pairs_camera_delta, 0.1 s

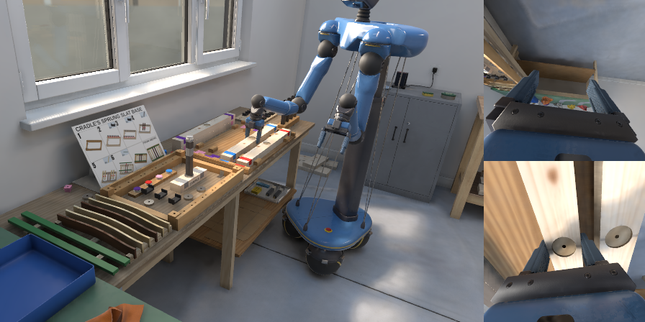R 60 -123 2093, -12 89 44, 88 30 -37, 59. L 388 -57 1616, -37 92 -12, 84 28 -47, 94. Base. Camera 790, 7 -91 -41

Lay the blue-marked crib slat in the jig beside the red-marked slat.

R: position x=+0 y=+7 z=+3 rotation rx=-0.1 ry=-0.1 rz=+0.1 grip=-10 | L: position x=+0 y=+0 z=+0 | base forward=+0 left=+0 turn_left=+0.0
